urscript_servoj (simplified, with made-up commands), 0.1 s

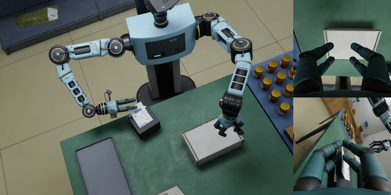R joints 50 102 -82 120 -8 66 86, 304 -224 887, 0 98 -18, 43 16 89, 0, tips 18 -5 132, 19 8 131, -19 7 131, -19 -7 131. L joints 108 17 -94 50 -79 101 -45, 597 151 992, 2 1 -100, 19 -98 -1, 35, tips 18 26 131, 19 -26 131, -19 -25 131, -19 25 131. Torso joints 576. Base. Camera 1156 -169 2368, -51 1 -86, 21 97 -12
right: servoj([0.8734, 1.7756, -1.4260, 2.0970, -0.1350, 1.1603, 1.5063])
right: rq_move(255)
right: set_thumb([0.018, -0.005, 0.132])
right: set_index([0.019, 0.008, 0.131])
right: set_middle([-0.019, 0.007, 0.131])
right: set_ring([-0.019, -0.007, 0.131])
left: servoj([1.8835, 0.3027, -1.6413, 0.8779, -1.3771, 1.7627, -0.7922])
left: rq_move(175)
left: set_thumb([0.018, 0.026, 0.131])
left: set_index([0.019, -0.026, 0.131])
left: set_middle([-0.019, -0.025, 0.131])
left: set_ring([-0.019, 0.025, 0.131])
set_torso([0.576])
set_base([0.000, 0.000, 0.0000])

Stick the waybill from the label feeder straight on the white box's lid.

right: servoj([0.9116, 1.8358, -1.3264, 2.1488, -0.1213, 1.1870, 1.6767])
right: rq_move(254)
right: set_thumb([0.018, -0.001, 0.130])
right: set_index([0.019, 0.002, 0.129])
right: set_middle([-0.019, 0.003, 0.129])
right: set_ring([-0.019, -0.003, 0.129])
left: servoj([1.8839, 0.3038, -1.6412, 0.8806, -1.3775, 1.7618, -0.7907])
left: set_middle([-0.019, -0.026, 0.131])
left: set_ring([-0.019, 0.026, 0.131])
set_base([0.000, 0.000, -0.0005])
